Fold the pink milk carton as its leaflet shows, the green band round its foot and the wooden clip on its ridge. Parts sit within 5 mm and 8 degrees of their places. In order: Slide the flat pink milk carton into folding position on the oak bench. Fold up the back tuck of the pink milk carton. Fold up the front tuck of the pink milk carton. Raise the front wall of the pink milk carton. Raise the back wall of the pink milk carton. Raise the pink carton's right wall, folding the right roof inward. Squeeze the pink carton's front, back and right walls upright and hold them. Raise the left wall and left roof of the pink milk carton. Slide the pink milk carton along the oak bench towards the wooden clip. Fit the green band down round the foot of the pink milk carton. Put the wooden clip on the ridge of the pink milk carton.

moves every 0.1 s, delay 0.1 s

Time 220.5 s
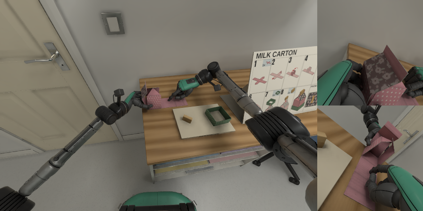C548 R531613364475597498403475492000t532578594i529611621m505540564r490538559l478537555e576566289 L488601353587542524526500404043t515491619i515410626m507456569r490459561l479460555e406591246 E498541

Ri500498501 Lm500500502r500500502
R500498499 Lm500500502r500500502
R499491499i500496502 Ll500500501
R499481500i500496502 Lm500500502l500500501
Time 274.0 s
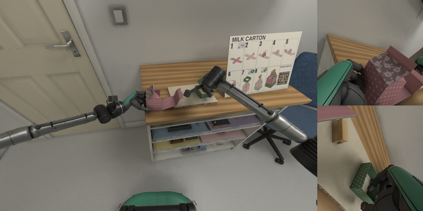C548 R566599362552585509484500599014t515526625i515567625m506543574r490540566l479539559e600569271 L489601350592540505498517402045t515493624i515409626m507457570r490459562l479460556e390559267 E498541

Rt500504500i500498500
Rt500507500i500496501
hold
Rt500505500i501494500
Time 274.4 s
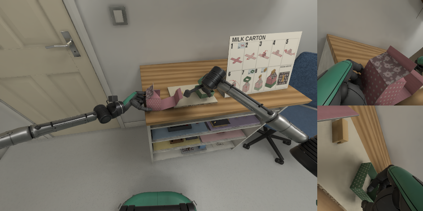C548 R566599363552585509484500599007t515532625i515564626m506543574r490540566l479539559e600569272 L489601350592540505498517402045t515493624i515409626m507457570r490459562l479460556e390559267 E498541

Rt500505500i501492500
Rt500505500i501493500
Rt500505500i501493500
Rt500505500i501493499
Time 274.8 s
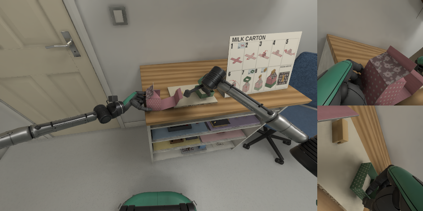C548 R566599363552585509484500599000t515538625i516556626m506543574r490540566l479539559e600569272 L489601350592540505498517402045t515493624i515409626m507457570r490459562l479460556e390559267 E498541

Rt500505500
Rt500505498i500494498
Rt501510496i502489496m500500498r500501498l500500498
Rt502514494i503484494m500500497r500500497
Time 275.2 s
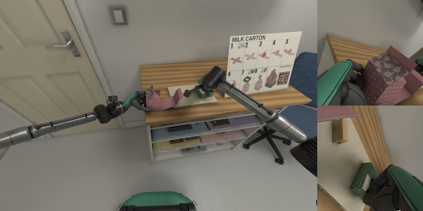C548 R566599363552585509484500599000t515540624i517552626m506543573r490540566l479539559e600569272 L489601350592540505498517402045t515493624i515409626m507457570r490459562l479460556e390559267 E498541

Rt502515494m500500497r500500497l501500497
Rm500500497r500500497
Rm500500497r500500497l501501498
Rm500500497r500500497l500500498
hold
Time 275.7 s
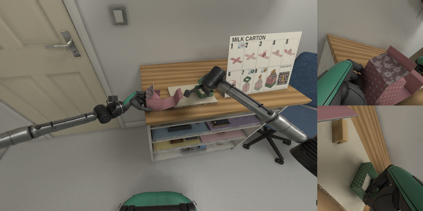C548 R566599363552585509484500599000t516541624i519552626m506543568r490540560l479540555e600569272 L489601350592540505498517402045t515493624i515409626m507457570r490459562l479460556e390559267 E498541

Rm500500497r500501497l500500498
R500499500
R500495500t501514495m500500497r500501498l500501498
R500488500
R500475499m500501498r499501498l500501498
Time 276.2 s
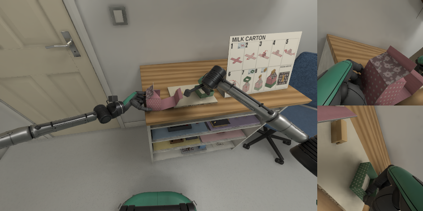C548 R566597363552585509484500599000t516540624i519551626m506543564r490541558l478541552e600568272 L489601350592540505498517402045t515493624i515409626m507457570r490459562l479460556e390559267 E498541

R500464500
R499462501501498501500
R497470503502496504500t502514495m500501499r500502499l500501500
R496487506504492507500
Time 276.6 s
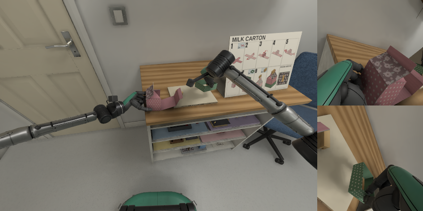C548 R565584363550586512481498598000t515541624i519551626m506545563r490542556l478541551e601565274 L489601350592540505498517402045t515493624i515409626m507457570r490459562l479460556e390559267 E498541

R494500508506488510500
R492507507507486511500
R492508505507486512500
R492506503508486512500
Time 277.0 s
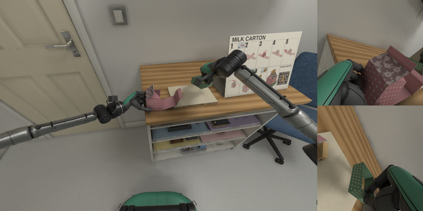C548 R561585367533590527464485592000t516541624i519551626m506545562r490543556l478542551e605566268 L489601350592540505498517402045t515493624i515409626m507457570r490459562l479460556e390559267 E498541

R491504502508486512500e515498481
R491503500507486512500
R492502499507487512500t503514495
R493501496507486511500
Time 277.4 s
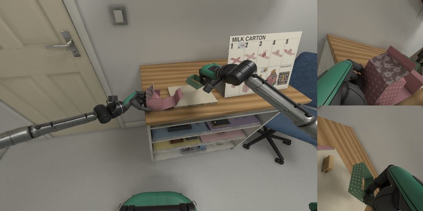C548 R557586368511590541451468581000t516541624i519551626m506545562r490543556l478542551e611565260 L489601350592540505498517402045t515493624i515409626m507457570r490459562l479460556e390559267 E498541

R493499494507486511500
R493497492507486512500
R494497490507486512500
R495496489507486511500
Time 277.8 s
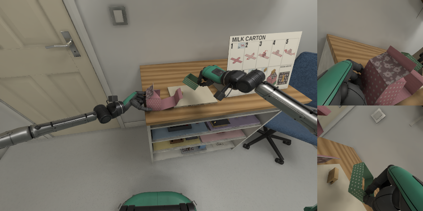C548 R553585365487585550442452566000t516541624i519552626m506545562r490543556l478542551e616561254 L489601350592540505498517402045t515493624i515409626m507457570r490459562l479460556e390559267 E498541

R497495488507487511500
R498494487506488511500e504501486
R499494486506488511500t504514495e497519484
R499493483507487511500e490532482
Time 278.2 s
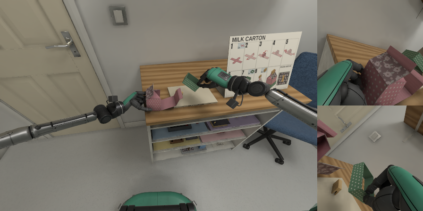C547 R551583360466577554440438550000t516541624i519552626m506545562r490543556l478542551e618561248 L489601350592540505498517402045t515493624i515409626m507457570r490459562l479460556e390559267 E498541

R501491481508486512500
R501491480507487512500
R501494480505490510500
R496499482501496507500
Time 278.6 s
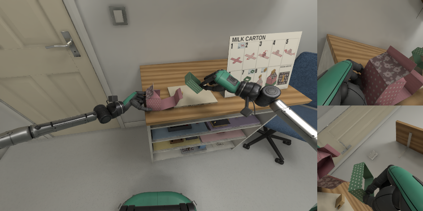C548 R551579352445565553444425534000t516541624i519552626m506545562r490543556l478542551e613574240 L489601350592540505498517402045t515493624i515409626m507457570r490459562l479460556e390559267 E498541

R489506487495503504500
R485511492491508501500
R487510495492508500500
R492506496495505500500
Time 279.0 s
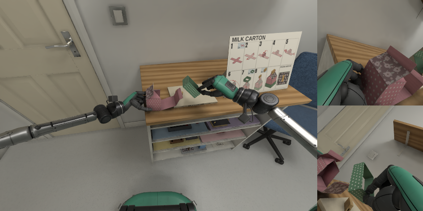C547 R546583348447568552449426545000t516541624i519552626m506545562r490543556l478542551e615571237 L489601350592540505498517402045t515493624i515409626m507457570r490459562l479460556e390559267 E498541

hold
hold
hold
R496504499499504501500
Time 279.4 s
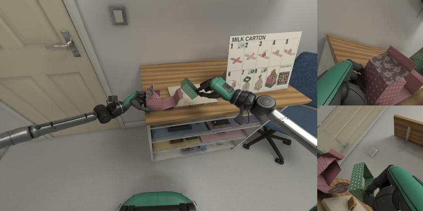C548 R545584347448569551450427547000t516541624i519552626m506545562r490543556l478542551e616570237 L489601350592540505498517402045t515493624i515409626m507457570r490459562l479460556e390559267 E498541

R491509498499507502500
R487513498499505502500
R488512499500503501500
R490510501502499501500t505514495
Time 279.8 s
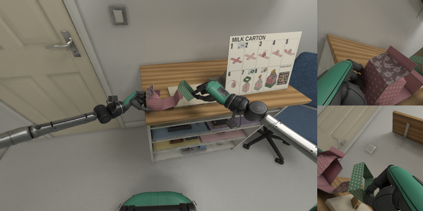C547 R541588347450568554455427551000t516541624i519552626m506545562r490543556l478542551e616570237 L489601350592540505498517402045t515493624i515409626m507457570r490459562l479460556e390559267 E498541

R493508502504495501500
R497506504508491500500
R499503505511488500500
R500503505512487501500e472526508
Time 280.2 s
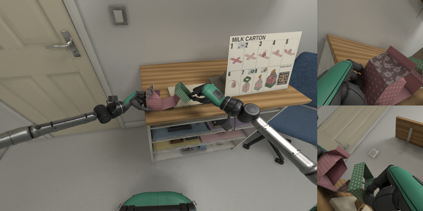C547 R539591348444562554450422538000t517541624i519552626m506545562r490543556l478542551e605583236 L489601350592540505498517402045t515493624i515409626m507457570r490459562l479460556e390559267 E498541

R500502505512487501500
R498503505512487501500
R495503505510489501500
R489503502506493502500
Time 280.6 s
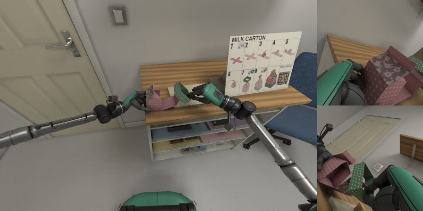C548 R538592350433552553447417515000t517541624i519552626m506545562r490543556l478542551e596590243 L489601350592540505498517402045t515493624i515409626m507457570r490459562l479460556e390559267 E498541

R484504500502497502500
R483505499500500502500
R484506499500500502500
R488509498500500502500
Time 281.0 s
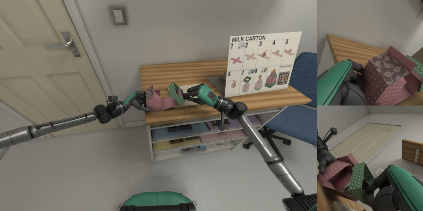C547 R531594350430549552449415512000t517541624i519552626m506545562r490543556l478542551e592592244 L489601350592540505498517402045t515493624i515409626m507457570r490459562l479460556e390559267 E498541

R491510499
R491508499
R490503500500500501500
R491497500500500503500
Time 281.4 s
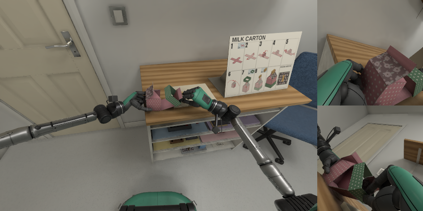C548 R527597350430548552450414512000t517541624i519552626m506545562r490543556l478542551e588594244 L489601350592540505498517402045t515493624i515409626m507457570r490459562l479460556e390559267 E498541

R492492500499500504500
R490488499499500506500e496502500
R488487499500500508500e492504500
R485487499500500510500e487506500
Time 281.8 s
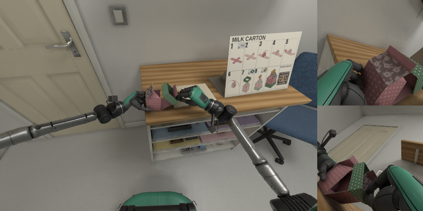C548 R523593350426542552458410513000t517541624i519552626m506545562r490543556l478542551e586595244 L489601350592540505498517402045t515493624i515409626m507457570r490459562l479460556e390559267 E498541

R483488500500500510500
R485491500500500508500
R488495499500500506500
R493498499
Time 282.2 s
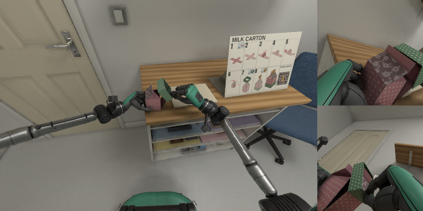C547 R516589350421533552469406513000t517541624i519552626m506545562r490543556l478542551e580598244 L489601350592540505498517402045t516493624i515409626m507457570r490459562l479460556e390559267 E498541

hold
hold
hold
R497496500498501497500
R494493500497501495500 Lt499500500
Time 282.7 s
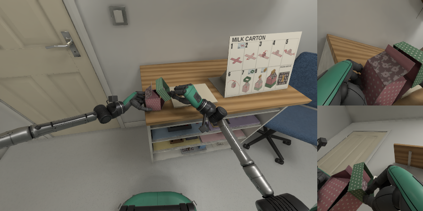C547 R515589350421533552469406513000t517541624i519552626m506545562r490543556l478542551e580598244 L489601350592540505498517402045t516493624i515409626m507457570r490459562l479460556e390559267 E498541

R493494500498501496500
R494497499
R495499499 Lt499499500
R494499499
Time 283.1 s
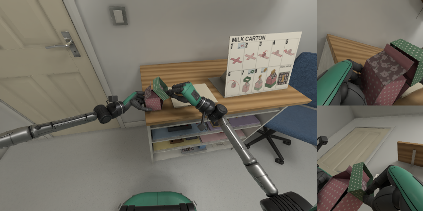C547 R513587350423538552465408516000t517541624i519552626m506545562r490543556l478542551e582597245 L489601350592540505498517402045t515493624i515409626m507457570r490459562l479460556e390559267 E498541

R494499500
R495499500
R497500500
R498500500
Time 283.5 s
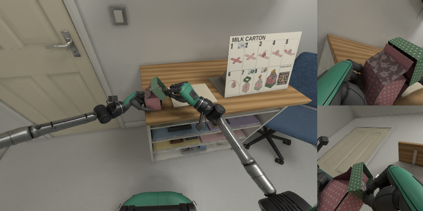C547 R511587350423538552465408516000t517541624i519552626m506545562r490543556l478542551e581597245 L489601350592540505498517402045t515493624i515409626m507457570r490459562l479460556e390559267 E498541

hold
hold
hold
R499499499500500497500
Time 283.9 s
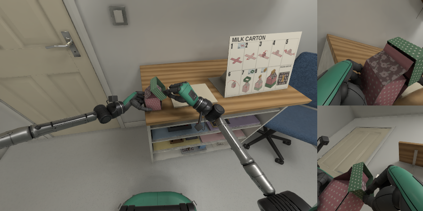C547 R510587350423538552465408516000t517541624i519552626m506545562r490543556l478542551e581598245 L489601350592540505498517402045t515493624i515409626m507457570r490459562l479460556e390559267 E498541

R499498499500500495500
R499498500500500494500
R499498500500500494500
R499499500501500493500
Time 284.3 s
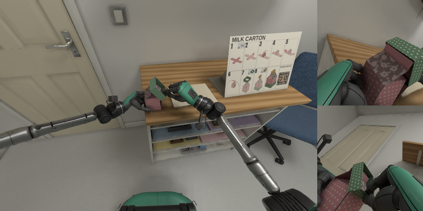C547 R510587350427544552458411516000t517541624i519552626m506545562r490543556l478542551e585595246 L489601350592540505498517402045t515493624i515409626m507457570r490459562l479460556e390559267 E498541

R500499499501500493500
R499500500500500493500e515490506
R499499500500500494500 Lt500499500
R500500500500500496500
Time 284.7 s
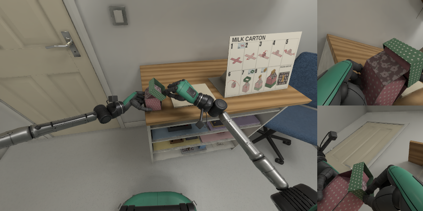C547 R510587350431551552449415515000t517541624i519552626m506545562r490543556l478542551e590592249 L489601350592540505498517402045t515493624i515409626m507457570r490459562l479460556e390559267 E498541

hold
hold
hold
hold
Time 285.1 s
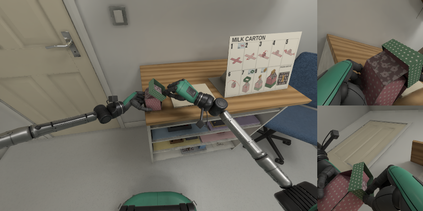C547 R510587350432552552448416515000t517541624i519552626m506545562r490543556l478542551e591591249 L489602350592540505498517402045t515493624i515409626m507457570r490459562l479460556e390559267 E498541

R499498500500500496500
R498497500500500491500
R498497499501500489500
R498497499501500489500
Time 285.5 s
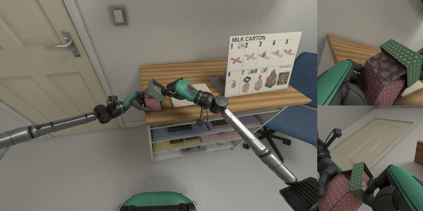C547 R509587350437558552440421515000t517541624i519552626m506545562r490543556l478542551e595587252 L489601350592540505498517402045t515493624i515409626m507457570r490459562l479460556e390559267 E498541

R497497499500500489500
R497497500500500489500
R498498500500500493500
hold
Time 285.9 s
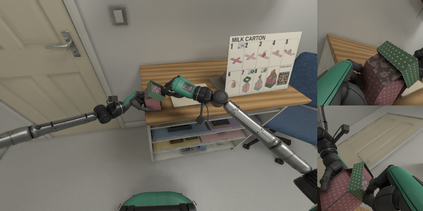C547 R509586350446566552430430515000t517541624i519552626m506545562r490543556l478542551e601580257 L489602350592540505498517402045t515493624i515409626m507457570r490459562l479460556e390559267 E498541

hold
hold
hold
hold
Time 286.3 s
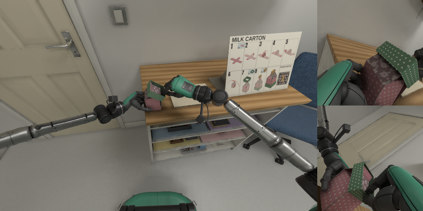C547 R509586350446566552430431515000t517541624i519552626m506545562r490543556l478542551e601579257 L489601350592540505498517402045t515493624i515409626m507457570r490459562l479460556e390559267 E498541

R498499500501500495500
R496497500501500490500
R495495500501500488500e510477518
R495496500500500488500
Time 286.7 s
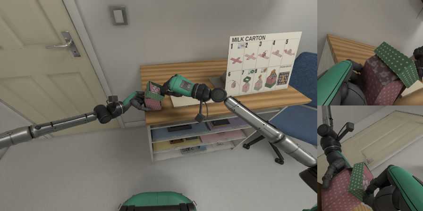C547 R508585350454571553422439514000t517541624i519551626m506545562r490543556l478542551e604574261 L489601350592540505498517402045t515493624i515409626m507457570r490459562l479460556e390559267 E498541

R495496499500500488500
R494496498501500489500
R495497498501500489500
R495497500500500491500
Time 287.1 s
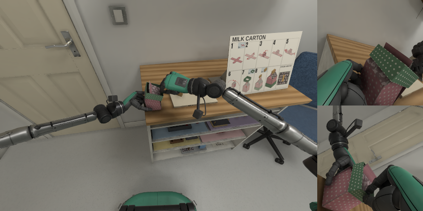C548 R506584349466577554413452514000t517541624i519551626m506545562r490543556l478542551e604569266 L489601350592540505498517402045t515493624i515409626m507457570r490459562l479460556e390559267 E498541

R497498501500500494500
hold
hold
hold
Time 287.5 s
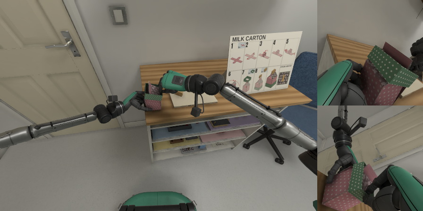C548 R505584350470579553411457514000t517541624i519552626m506545562r490543556l478542551e603569268 L489601350592540505498517402045t515493624i515409626m507457570r490459562l479460556e390559267 E498541

hold
R500499500500500499500
R498498501500500497500
R496497501500500494500
R496498501501500492500
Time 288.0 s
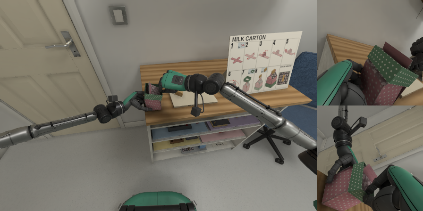C548 R505583350472580553410459514000t517541624i519551626m506545562r490543556l478542551e602568270 L489601350592540505498517402045t515493624i515409626m507457570r490459562l479460556e390559267 E498541

R496498499501500492500
R496498498500500491500
R496498498500500490500
R496499500501500489500
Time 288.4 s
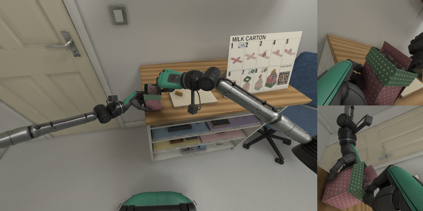C548 R504582350482582554405471513000t517541624i519551626m506545562r490543556l478542551e599567274 L489601350592540505498517402045t515493624i515409626m507457570r490459562l479460556e390559267 E498541

R496500501501500490500
R498500500500501492500
R499501499500501494500
R500502499
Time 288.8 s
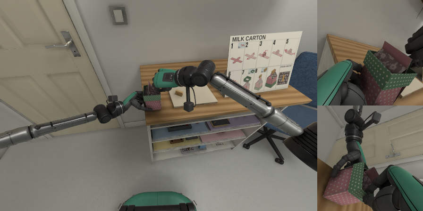C548 R503583350494584554402484514000t517541624i519552626m506545562r490543556l478542551e596565278 L489601350592540505498517402045t515493624i515409626m507457570r490459562l479460556e390559267 E498541

hold
hold
hold
Rt503507498i500492497
Rt499500500i500499500
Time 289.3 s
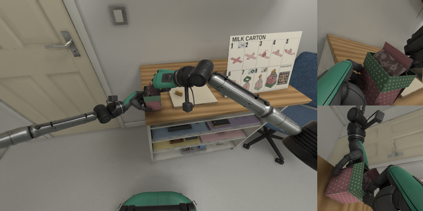C548 R503583350495584554402485514000t517541624i519552626m506545562r490543556l478542551e596566277 L489601350592540505498517402045t515493624i515409626m507457570r490459562l479460556e390559267 E498541

Rt500499500i500501500
Rt500499500i500502500
Rt501498500i500502500
R500500500t501498500i500503500
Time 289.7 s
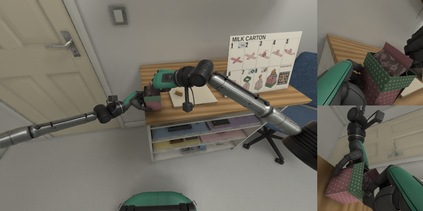C548 R503583350495584554402485514000t516538625i519553626m506545562r490543556l478542551e596566277 L489601350592540505498517402045t515493624i515409626m507457570r490459562l479460556e390559267 E498541

Rt500492500i499510500m500499504r500498504l501498502
Rt499494499i498512499m500498507r500499503l500499503
Ri498510499m500499508r500498507l501498505
Rt499499500i498507500m500500506r500499504l500499504
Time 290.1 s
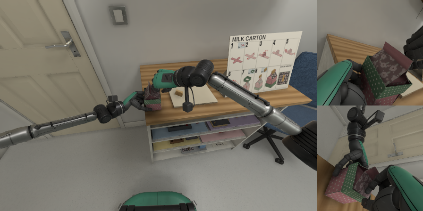C548 R503583350495584554402485514006t516532624i518561625m506543568r490542559l478541554e596566277 L489601350592540505498517402045t515493624i515409626m507457570r490459562l479460556e390559267 E498541

Ri497504500m500500505r500500504l500500502
Ri497503501m500500502r500500502l500500502
R501500500i497501501m500500502r500500502
Rr500500502
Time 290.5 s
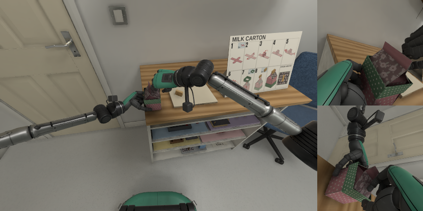C548 R503583350495584554402485514008t515531625i515566625m506543573r490541564l478540557e596566277 L489601350592540505498517402045t515493624i515409626m507457570r490459562l479460556e390559267 E498541

R502499500i498499501r500500502l501500501
R503499500i499498500r500499501l501500501
R502497500r500499501
R501494500i500497499
